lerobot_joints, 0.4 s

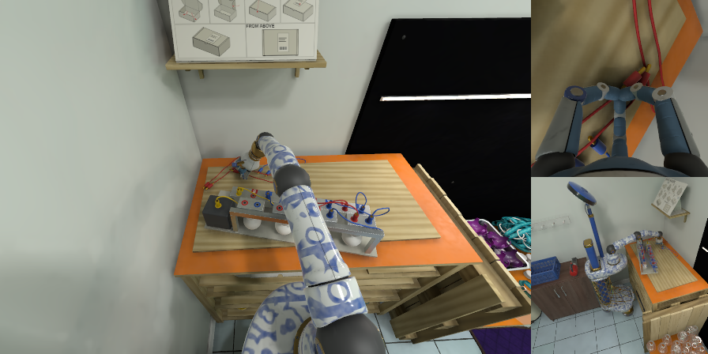R joints -10 74 -2 39 32 53 -11, 751 224 881, 22 45 -87, 97 2 25, 0, tips 0 -6 135, 5 4 134, -7 5 135. Torso joints 571. Base. Head -3 46. Camera 21 147 1597, 70 -4 -72, -5 -100 0
{"j1.pos": -10.5, "j2.pos": 73.6, "j3.pos": -1.5, "j4.pos": 39.2, "j5.pos": 32.0, "j6.pos": 52.9, "j7.pos": -10.7, "grip.pos": 0, "thumb_x.pos": 0.0, "thumb_y.pos": -6.2, "thumb_z.pos": 134.7, "index_x.pos": 4.7, "index_y.pos": 3.9, "index_z.pos": 133.9, "middle_x.pos": -7.2, "middle_y.pos": 4.9, "middle_z.pos": 134.8, "t1.pos": 571.0, "forward.pos": 0.0, "left.pos": 0.0, "turn_left.pos": 0.0, "pan.pos": -3.0, "tilt.pos": 45.8}

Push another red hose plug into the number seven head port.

{"j1.pos": -10.6, "j2.pos": 70.7, "j3.pos": -1.8, "j4.pos": 39.8, "j5.pos": 31.5, "j6.pos": 54.9, "j7.pos": -9.5, "grip.pos": 0, "thumb_x.pos": 0.0, "thumb_y.pos": 0.3, "thumb_z.pos": 129.8, "index_x.pos": -1.3, "index_y.pos": -1.1, "index_z.pos": 128.9, "middle_x.pos": 0.8, "middle_y.pos": -0.6, "middle_z.pos": 128.8, "t1.pos": 571.0, "forward.pos": 0.0, "left.pos": 0.1, "turn_left.pos": 0.0, "pan.pos": -3.0, "tilt.pos": 45.9}
